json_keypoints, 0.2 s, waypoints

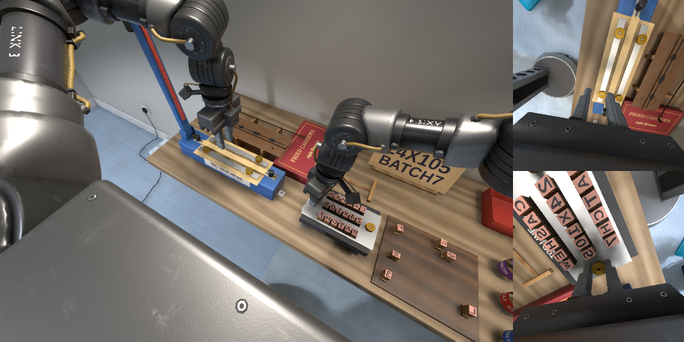R 472 45 76, 0 0 -100, -96 29 0, 22. L 431 330 209, 0 0 -100, 100 -1 0, 27. Base. Camera 114 38 626, 52 31 -80, 51 -86 0
{"right": {"points": [472.6, 45.1, 195.9, 492.7, 38.5, 75.9, 452.0, 50.9, 75.9]}, "left": {"points": [430.8, 330.2, 328.8, 454.6, 329.8, 208.8, 407.4, 330.5, 208.8]}, "base": [0.0, 0.0, 0.000]}

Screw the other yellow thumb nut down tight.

{"right": {"points": [472.4, 46.0, 195.8, 479.8, 39.5, 75.7, 464.2, 51.9, 75.8]}, "left": {"points": [430.4, 330.4, 328.5, 454.1, 330.0, 208.5, 406.9, 330.6, 208.5]}}
